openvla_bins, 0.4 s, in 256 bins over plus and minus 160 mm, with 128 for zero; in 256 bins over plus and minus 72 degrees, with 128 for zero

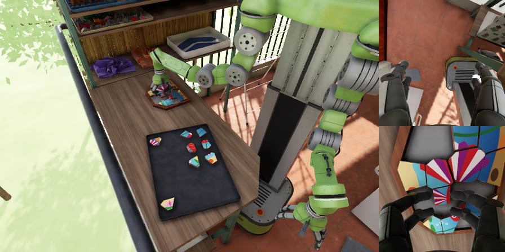R -169 -203 1378, 0 70 71, 92 -29 27, 33, tips 18 -25 130, 18 23 130, -18 23 131, -18 -23 131. L 396 371 797, 1 70 72, -73 -48 48, 126, tips 18 74 147, 18 -74 147, -18 -74 147, -18 74 147. Base. Camera 872, -1 -70 -72

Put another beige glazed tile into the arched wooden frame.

134 167 81 128 148 149 81 128 126 128 128 130 128 128 131 128 128 125 128 128 128 128 128 128 128 255 128 128 128 128 128 128 128 128 128 128 128 128 128 128 128
